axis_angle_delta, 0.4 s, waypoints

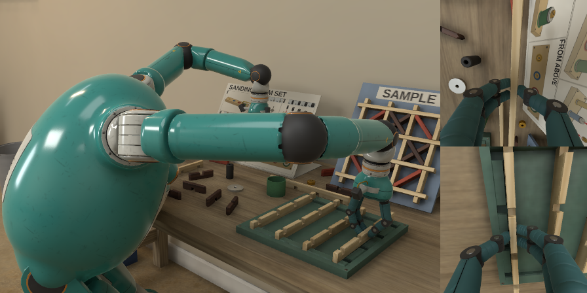R 597 -254 825, -1 5 -100, -57 82 5, 6, tips 0 -12 145, 12 10 146, -12 10 146. L 488 304 886, 0 1 -100, 82 57 0, 6, tips 0 12 144, 12 -11 146, -12 -10 146. Base. Camera 57 -1164 1320, 19 94 -28, 98 -20 0

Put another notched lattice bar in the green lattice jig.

right position: -0.1 -0.1 -0.8; rotation: -0.61 0.79 0.03 1.2; gripper: 0.0; thumb: 0.0 2.2 -1.1; index: 0.0 -2.0 -1.0; middle: 0.0 -2.1 -1.0
left position: 0.0 0.0 0.0; gripper: 0.0; thumb: 0.0 -2.3 -1.2; index: 0.0 2.0 -1.0; middle: 0.0 2.0 -1.0
base: 0.0 0.0 0.0
